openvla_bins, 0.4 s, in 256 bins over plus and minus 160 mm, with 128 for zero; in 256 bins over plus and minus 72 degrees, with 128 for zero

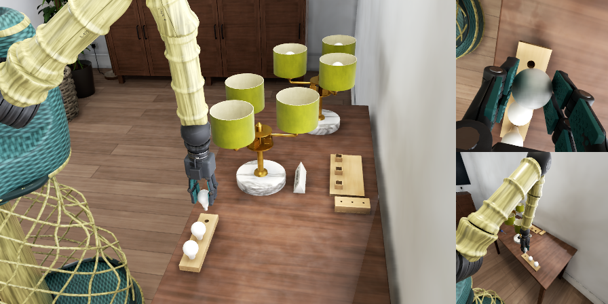R -74 135 1321, 7 84 53, 96 9 -26, 42. Base. Camera 937, -7 -84 -53

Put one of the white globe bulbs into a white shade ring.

128 71 102 127 120 123 90 128 128 128
